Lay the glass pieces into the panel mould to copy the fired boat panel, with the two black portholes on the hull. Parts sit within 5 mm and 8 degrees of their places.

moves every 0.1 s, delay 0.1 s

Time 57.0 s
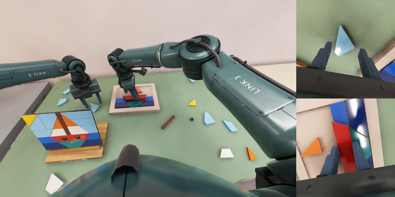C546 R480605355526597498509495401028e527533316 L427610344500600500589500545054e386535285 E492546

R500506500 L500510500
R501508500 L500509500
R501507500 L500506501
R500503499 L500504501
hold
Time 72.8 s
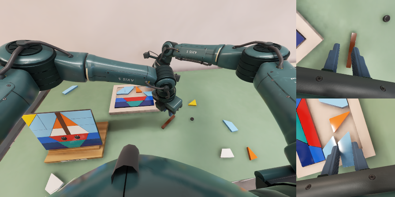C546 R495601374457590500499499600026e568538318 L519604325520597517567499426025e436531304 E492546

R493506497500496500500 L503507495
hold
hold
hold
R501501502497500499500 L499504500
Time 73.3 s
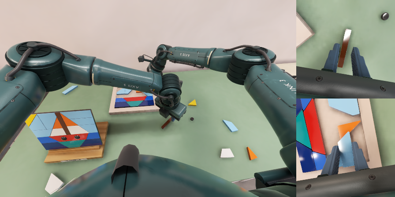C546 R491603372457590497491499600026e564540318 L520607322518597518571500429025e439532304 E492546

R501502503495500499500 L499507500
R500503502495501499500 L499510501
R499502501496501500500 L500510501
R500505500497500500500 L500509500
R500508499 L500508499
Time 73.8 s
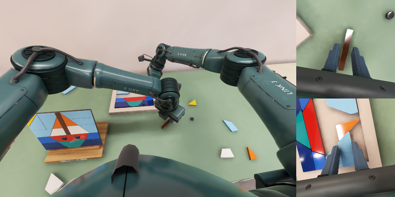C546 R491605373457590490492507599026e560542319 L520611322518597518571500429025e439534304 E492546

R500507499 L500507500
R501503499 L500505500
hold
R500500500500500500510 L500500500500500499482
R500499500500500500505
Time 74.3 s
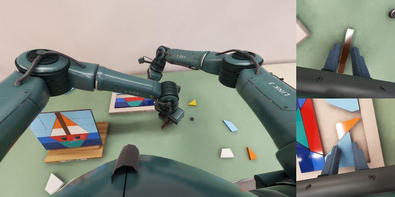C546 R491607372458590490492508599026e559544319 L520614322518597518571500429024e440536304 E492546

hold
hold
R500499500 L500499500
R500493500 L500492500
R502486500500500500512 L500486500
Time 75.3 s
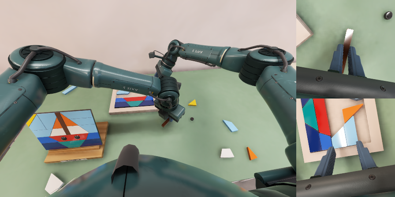C546 R504598369452587489488506599043e572540316 L520610322519597518571499429012e439534304 E492546

R553492471499497507500e558498471
R551496466500498506500
R548498462500499505500 L499498500
R545498457500499504500 L496493504500498500500
R542500454500500504500 L491488509500495500500
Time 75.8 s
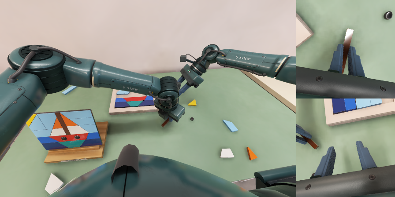C546 R531595352443582488485504599043e603539300 L520609322519597518571499430012e438534304 E492546

R539502451 L483485519500490500500
R535503450500501502500 L475485528500485501500
R532504447500502501500 L465486539500480501500
R530505446501503500500 L458488546500477500500
R527506446501503500500 L454492549500475500500
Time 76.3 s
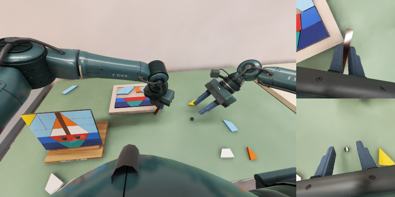C546 R550596325440580491487502599043e623540271 L507602337513597522587500450012e432530304 E492546

R526508445501504499500 L453496550501474500500
R525510444500505499500 L455500549501474500500e492500499
R523511446500505498500e501496433 L458503546500476500500
R519511453501504498500e495497441 L464505539500480500500
R515511463501504498500e492498452 L471508530501484501500
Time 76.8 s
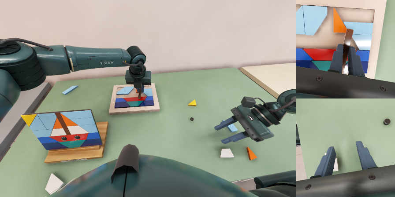C546 R563601296441581498496500600043e628538235 L484601362502597525600499493012e425531303 E492546

R511512475 L481509521501489501500
R508511485500501499500 L489511512500494500500
R504507493 L496507506500497500500
R501502498
hold
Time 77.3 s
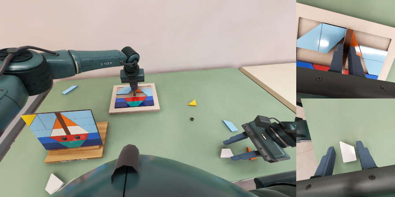C546 R568606286443582500499499600043e625537220 L477606370498597525600500508012e427535304 E492546

hold
R500503500 L500501500
R500507500 L500502500500501500500
R500509500 L500503500
R500509501 L500504500
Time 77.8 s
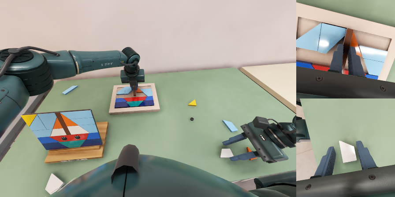C546 R568608287443582500499499600043e625537221 L477606370498597526600500507012e427535304 E492546

R500509500 L500505500
R500508500 L500506500
R500506500 L500505500
R500504500
hold
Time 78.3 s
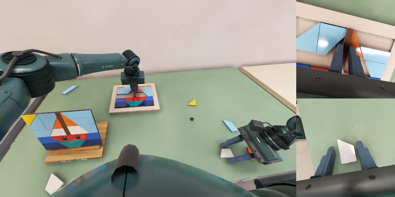C546 R568612287443582500499499600043e626537223 L477609370498597526600500507012e428537304 E492546

R500500500500499500479 L500500500500500500510
L500500500500500500505
R500500500500500500500
hold
R500500500
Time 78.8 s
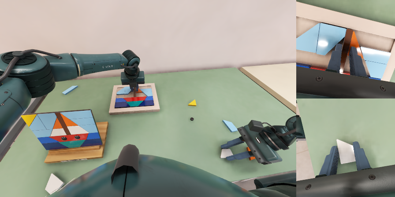C546 R568612287443582500498499600030e626537223 L477609370498597526600500507017e428537304 E492546

hold
R500499500 L500499500
R500492500 L500492500
R498485502 L498485500
R489482508 L487481499499500500500
R478483517 L476483499497500499500
R465486526499499500500 L468488499495500499500
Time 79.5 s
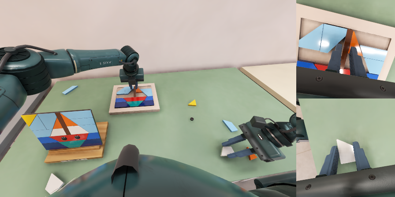C546 R567608287443582500498499600030e626537223 L476605370498597526600500507017e425534304 E492546

R456489533 L464492499495500499500
R451491536500499500500 L464495498495500500500
R450492537 L463496498495500500500
R450494537501499501500 L463496498495500500500
R450495537e480502569 L463497499495500500500
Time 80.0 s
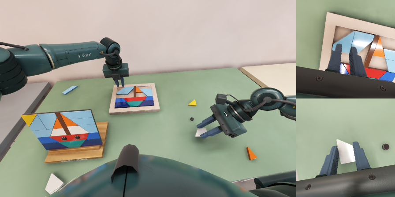C546 R543601305443582498496500600030e627540255 L456599369499599517600500507017e414532301 E492546

R450496538500499500500 L464497498495500499500
R450497539 L464497498495500499500
R450499538 L463498498495500500500
R450499537501499500500 L463497498495500500500
R450500538 L463498498495500500500
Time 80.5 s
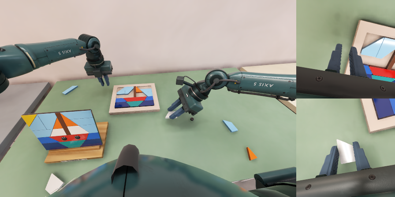C546 R516599325443582497495500600030e612541290 L437598369500600508600500507017e405533297 E492546

R450500539e452501541 L465500498495500500500
R450501539501500501500e451501535 L474503499496500500500
R450502539501499501500 L482505499
R451504538 L491504499499500500500
R453505537
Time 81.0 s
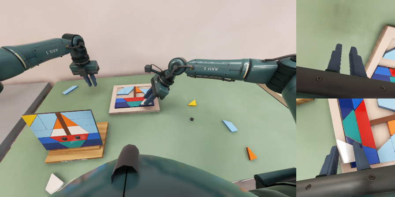C546 R489599345442582496492500600030e586543311 L421598368500600501600500507017e402534296 E492546

R459506532501499500500
R469507526
R480508518
R488508512
R494505506
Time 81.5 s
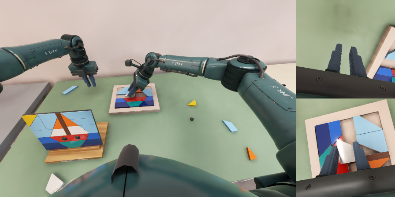C546 R469602359442582495491500600030e562547318 L420599368500600500600500507017e402535296 E492546

hold
hold
hold
hold
R501503501
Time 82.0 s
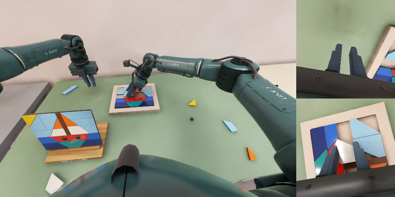C546 R468604361442582496491499600030e559548319 L420599368500600500600500507017e402535296 E492546

R500505501
R500507500
R500507500
R500505500
R500502500
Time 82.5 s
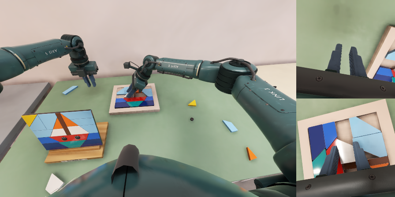C546 R468606361442582496491499600030e559550318 L420599368500600500600500507017e402535296 E492546

hold
R500500500499500500510
R500500500499500500505
R500499500500500500500
R500493500
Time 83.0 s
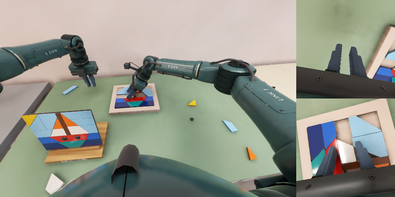C546 R468607361442581495491500600039e558550318 L420599368500600500600500507017e402535296 E492546

R500485500
R500482500
R500483500
R500484500
R500484500
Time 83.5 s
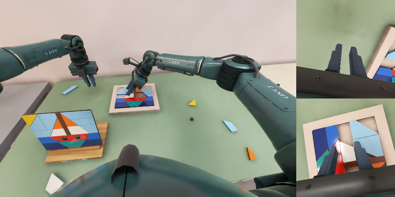C546 R468600361442582495491500600035e559547319 L420599368500600500600500507017e402535296 E492546

R500491500
hold
hold
hold
B499501497
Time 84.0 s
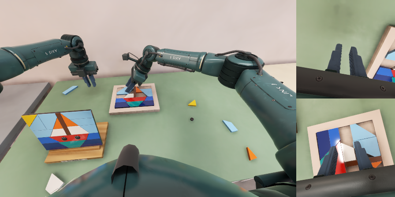C546 R468596361442582495491500600035e560545319 L420599368500600500600500507017e402535296 E492546

B496502487
R500499500 B492504473
L501500500 B488506458
B485508446
B482509436
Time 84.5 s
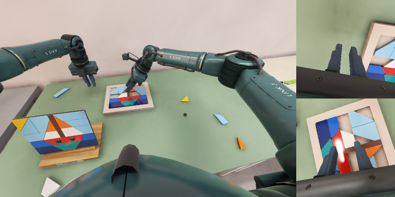C546 R468596361442582495491500600035e558544321 L421599368500600500600500507017e401535295 E492546

B481510430
B480512425
B480512424
B480511427
B481510433
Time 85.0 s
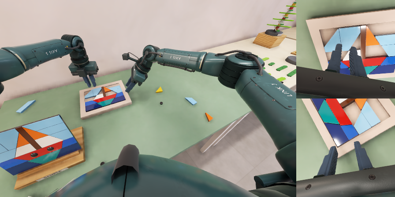C546 R468596361442582495491500600035e558544322 L421599368500600500600500507017e401535295 E492546

B483509440
B487507451
B491505465
B494503479
B497501490
